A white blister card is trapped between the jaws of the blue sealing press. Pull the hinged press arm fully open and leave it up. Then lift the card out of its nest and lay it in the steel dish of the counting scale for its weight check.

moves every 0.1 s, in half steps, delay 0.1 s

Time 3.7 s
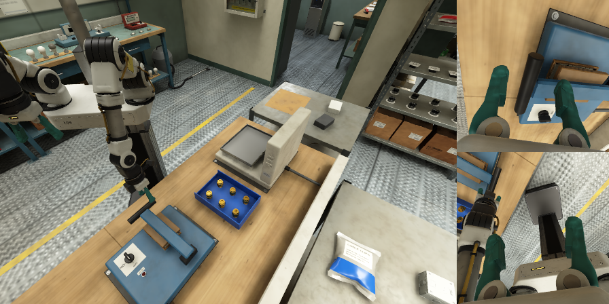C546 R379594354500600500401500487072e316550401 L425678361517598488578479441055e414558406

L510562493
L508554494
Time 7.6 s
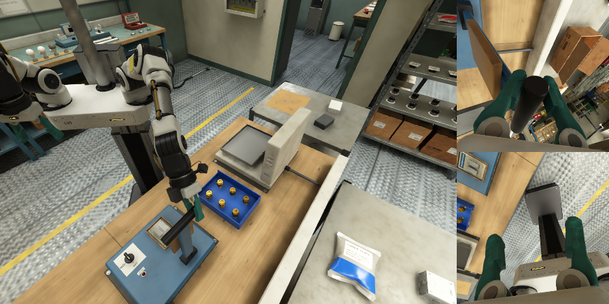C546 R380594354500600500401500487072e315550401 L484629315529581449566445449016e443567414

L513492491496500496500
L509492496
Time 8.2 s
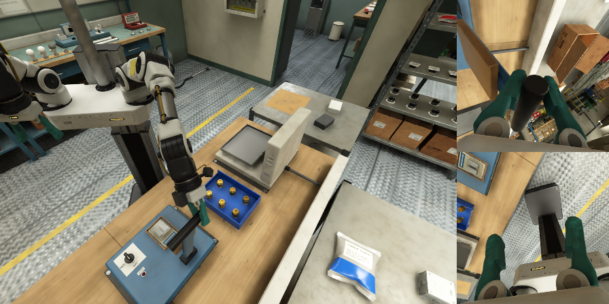C546 R379594354500600500401500487072e315550401 L487630313529580448565443450016e444571412

L497494504500500500500
hold
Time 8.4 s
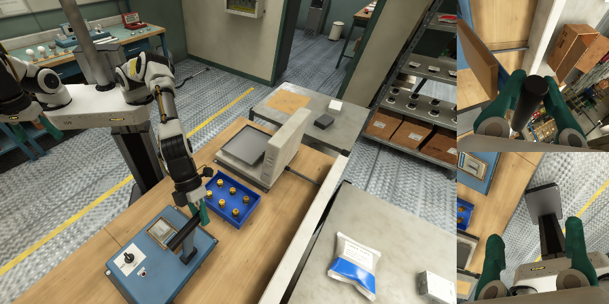C546 R379594354500600500401500487072e315550401 L487630313529580448565443450016e444571412

hold
hold
L496492504
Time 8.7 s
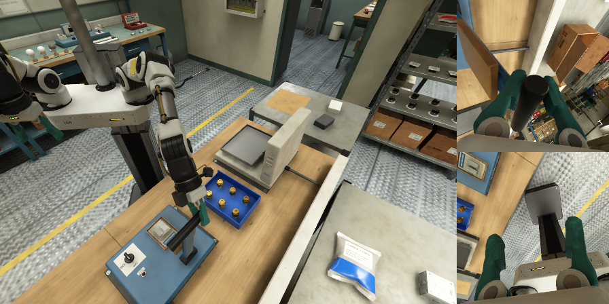C546 R380594354500600500401500487072e316550401 L487630313529580448565443450016e444571412

hold
hold
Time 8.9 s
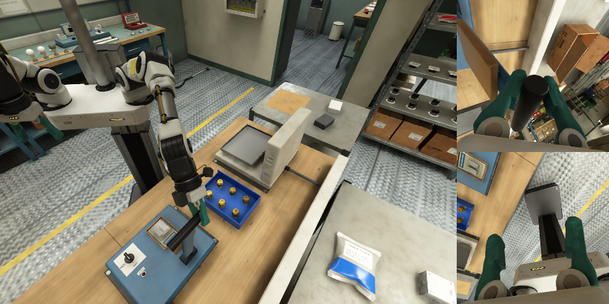C546 R380594354500600500401500487072e315550401 L487630313529580448565443450016e444571412

hold
R496498504 L497496504500500500528
hold
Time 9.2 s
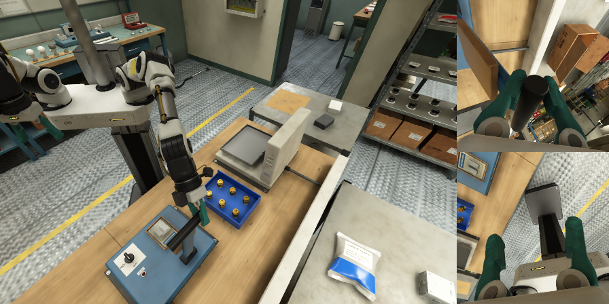C546 R380594354500600500401500487072e315550401 L487630313529580448565443450016e444570412

hold
hold
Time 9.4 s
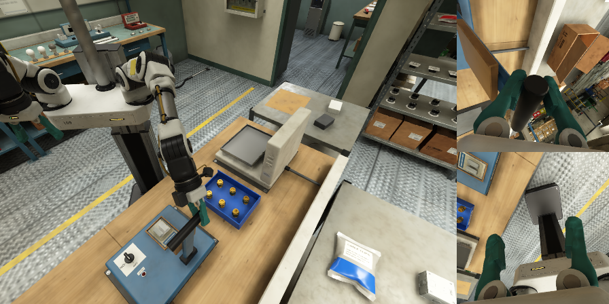C546 R379594354500600500401500487072e315550401 L487630313530580448565443450020e444571412

hold
hold
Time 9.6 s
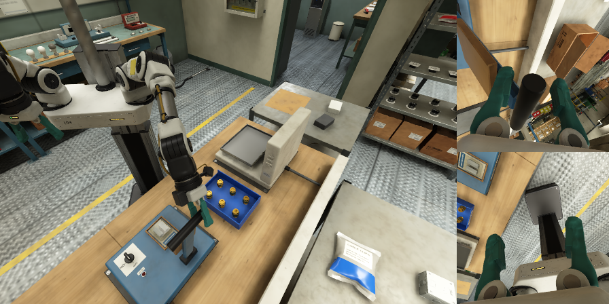C546 R380594354500600500401500487072e315550401 L487629313529580448565443450044e444571412

hold
L495492507499502498500
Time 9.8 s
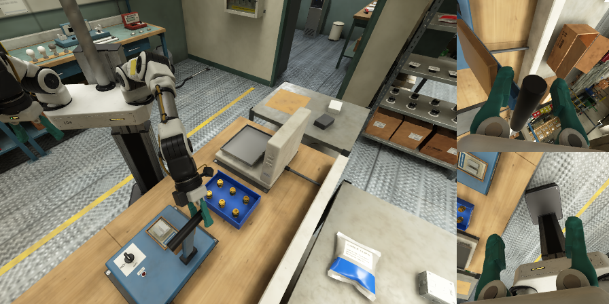C546 R380594354500600500401500487072e315550401 L487630313529580448565443450044e444571412

L491480513501506497528
L481464525507514496500
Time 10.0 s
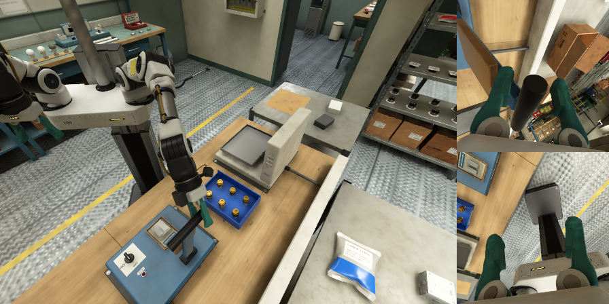C546 R380594354500600500401500487072e315550401 L487629313529580447565443450044e444570413

L468452538511522495500
L451462549514528493500
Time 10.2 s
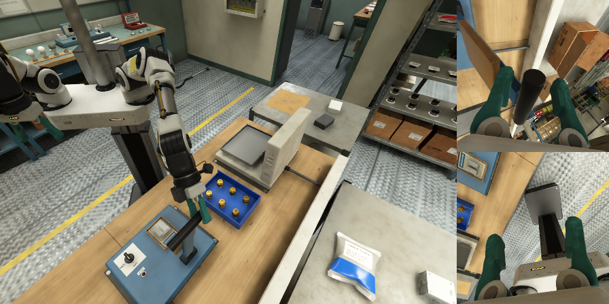C546 R380594354500600500401500487072e315550401 L485626315528580448562443446044e444567415

L434484551518534491500
L422508545518536491500
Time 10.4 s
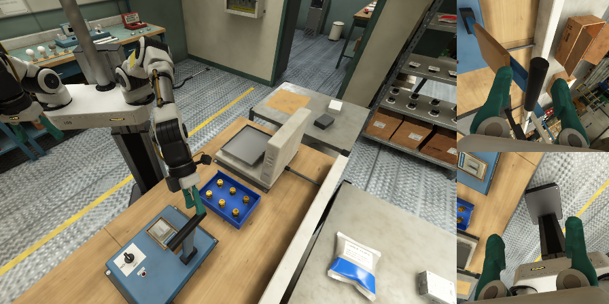C546 R380594354500600500401500487072e315550401 L481622320526582449555444438054e444561419

L419524540519536493500
L425534537519534493500
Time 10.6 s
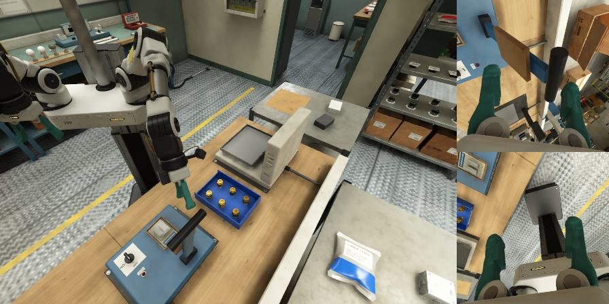C546 R379594354500600500401500487072e315550401 L474623324522584451545446428072e442557423

L428538536521534492500
L432542534520536490500
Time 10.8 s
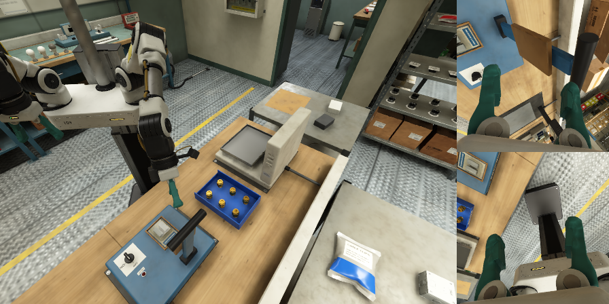C546 R379594354500600500401500487072e316550400 L466626328519587454534450420072e441554424

L436546529518536491500
L444548526518534491500
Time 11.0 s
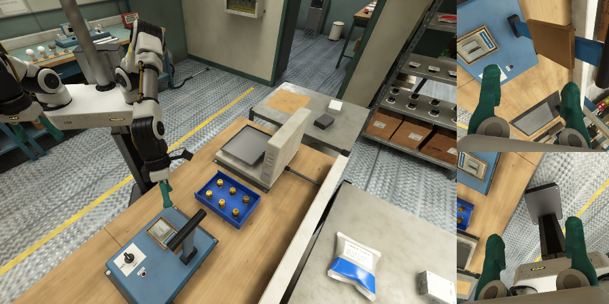C546 R380594354500600500401500487072e316550400 L460631331516589458522455414072e440553425

L447552524519534493500
L453558521519534493500
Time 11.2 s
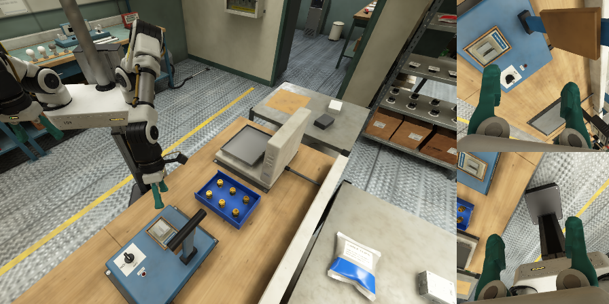C546 R379594354500600500401500487072e316550401 L454636333514591461510460409072e440554424

L458560519518534491500
L463564516518534491500
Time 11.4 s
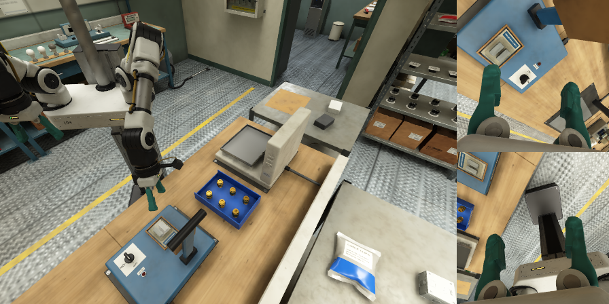C546 R379594354500600500401500487072e316550401 L449642335512593466498466406072e440555422

L466568512518534491500
L471572510518534491500
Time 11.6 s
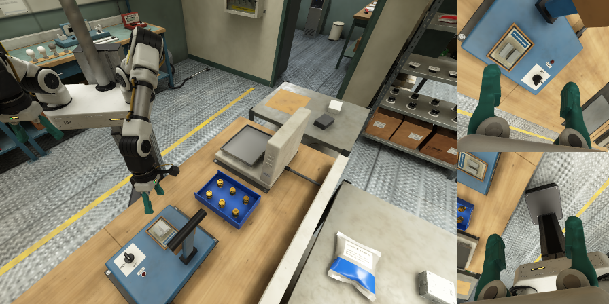C546 R380594354500600500401500487072e316550401 L445648337512595470485472405072e440558419

L475574508518534491500
L480578505518534491500
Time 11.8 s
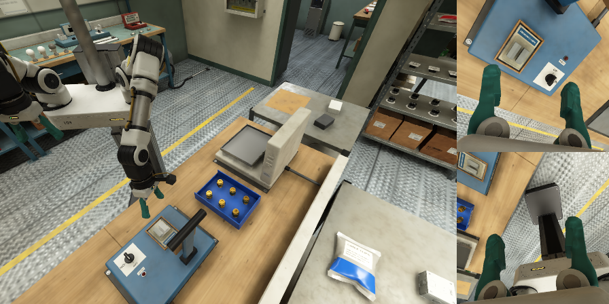C546 R379594354500600500401500487072e316550401 L443656337511596476473479406072e441562416

L483580502518534491500
L488580499515532490500
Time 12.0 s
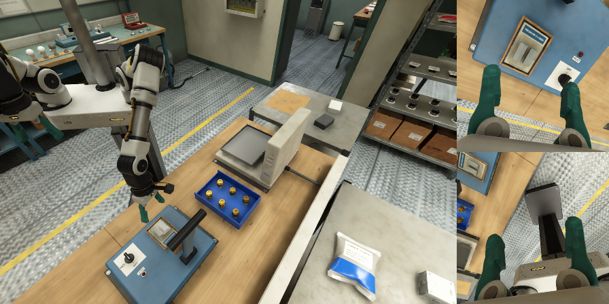C546 R379594354500600500401500487072e315550401 L441664338511597481461487409072e441568412

L492576497513530491500
L495558498511524495500
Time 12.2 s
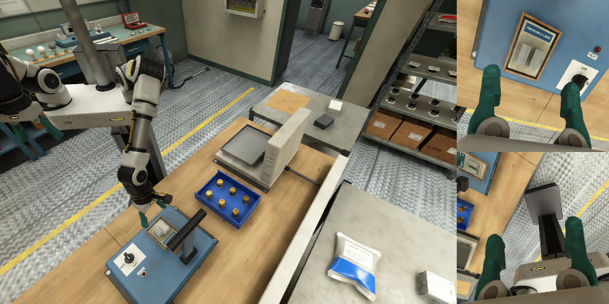C546 R379594354500600500401500487072e315550401 L440673337512598486450494413072e440574407

L496540502507516496500
L498518501
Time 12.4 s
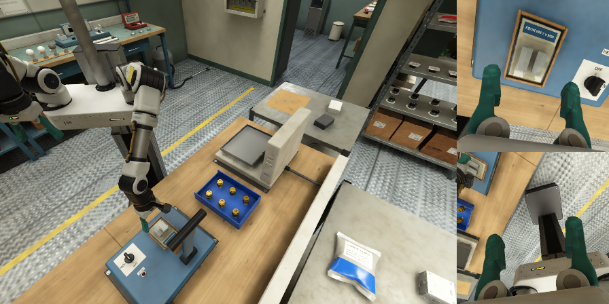C546 R379594354500600500401500487072e315550401 L439680337513599489442499418072e440580405

L498504501499502498500
L498498501
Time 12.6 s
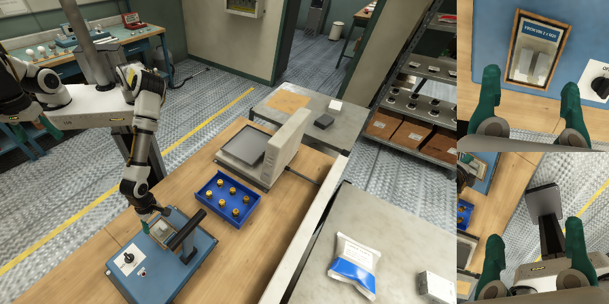C546 R380594354500600500401500487072e315550401 L439683337514599490440500420072e439582404

hold
hold
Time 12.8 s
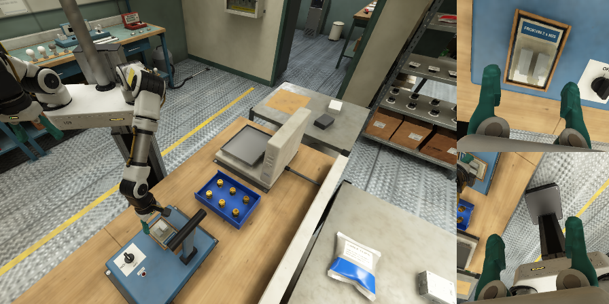C546 R379594354500600500401500487072e315550401 L439683337514598490440500420072e439582404

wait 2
L497496504
L497494504
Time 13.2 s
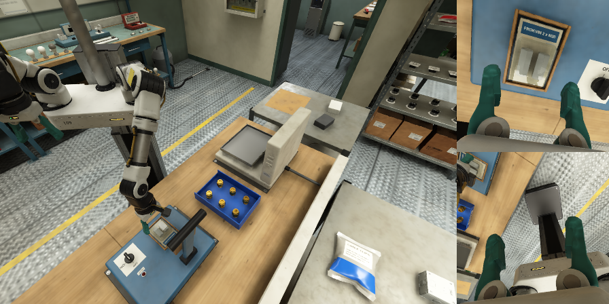C546 R379594354500600500401500487072e315550401 L439683337514598490440500420072e439582404

hold
hold
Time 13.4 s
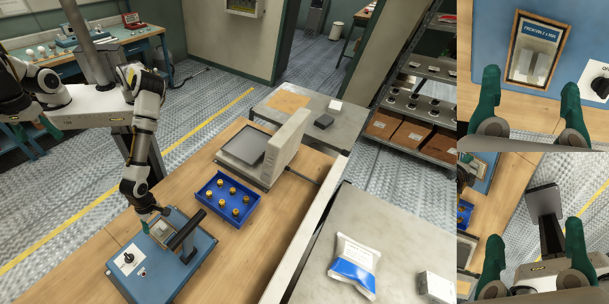C546 R379594354500600500401500487072e315550401 L439682337514598489440500420072e439582404

hold
L498508501
L502522499
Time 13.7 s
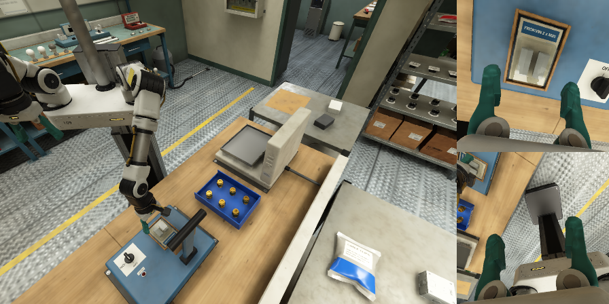C546 R379594354500600500401500487072e315550401 L439682337514598489440500420072e439582404

L504542496
L506554495
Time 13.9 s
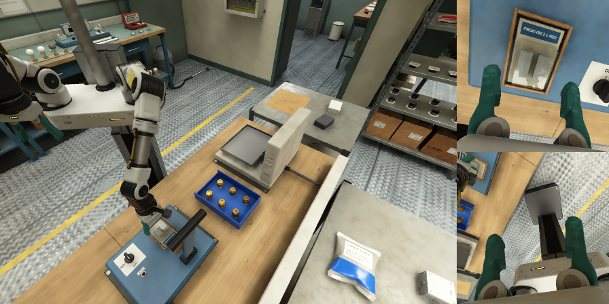C546 R379594354500600500401500487072e315550401 L439686336514598490440500420072e439584403

L505550497
L504534498
